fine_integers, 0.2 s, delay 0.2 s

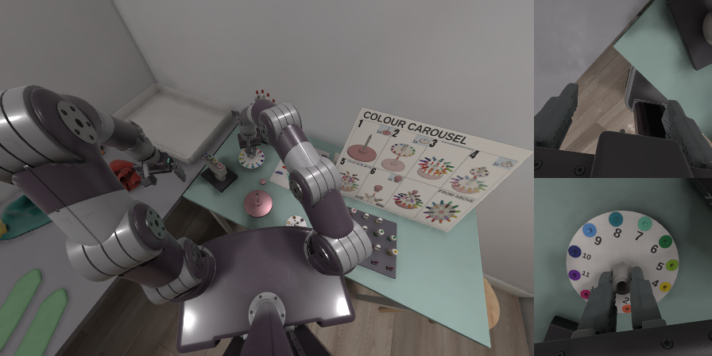R 554 -7 56, 0 0 -100, -9 100 0, 19. L 378 301 182, 1 0 -100, 0 -100 0, 94. Base. Camera 10 -8 744, 50 -7 -87, -14 -99 0
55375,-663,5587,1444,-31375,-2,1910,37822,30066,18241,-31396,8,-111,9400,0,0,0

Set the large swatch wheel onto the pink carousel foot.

51286,-4644,9629,12703,-28676,-96,1317,37786,30013,18267,-31390,8,-116,9400,-8,26,0
